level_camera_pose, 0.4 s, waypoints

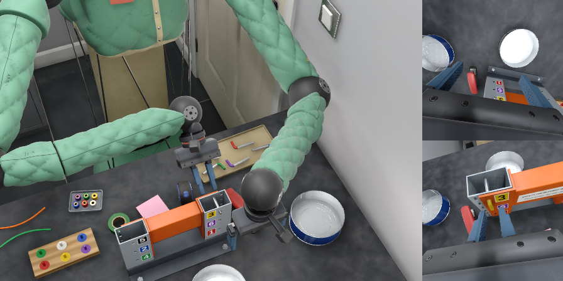R -12 1258 777, 27 71 -65, -92 0 -39, 24. L 103 1183 597, 0 100 0, -92 0 -39, 110. Camera 2230, 0 80 60, 100 0 0
R497814444527571435408500461024 L526796399500600500408500461110

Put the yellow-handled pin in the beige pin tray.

R498816441527571434407500462024
